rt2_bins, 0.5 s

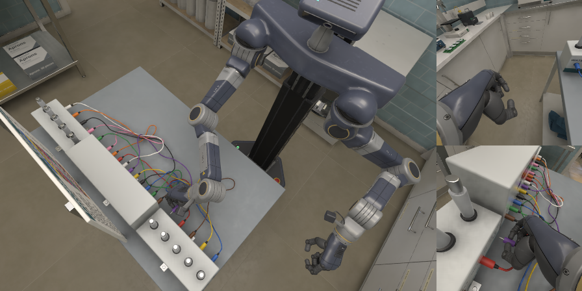R 627 -26 45, 34 15 -93, 6 -99 -14, 2, tips 19 34 106, 18 57 108, 7 45 63, -10 43 56, -22 42 50. L 442 404 130, 24 -35 -91, -82 -57 0, 10, tips 17 -29 106, 18 -65 108, 7 -44 74, -10 -41 66, -21 -39 60. Base. Camera 742 178 982, -40 -26 -88, -68 72 10

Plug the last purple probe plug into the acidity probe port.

0 140 128 128 128 129 124 255 128 128 128 128 128 128 128 128 128 128 128 128 128 128 128 128 128 128 128 128 128 227 128 128 128 128 128 128 128 128 128 128 128 128 128 128 128 128 128 128
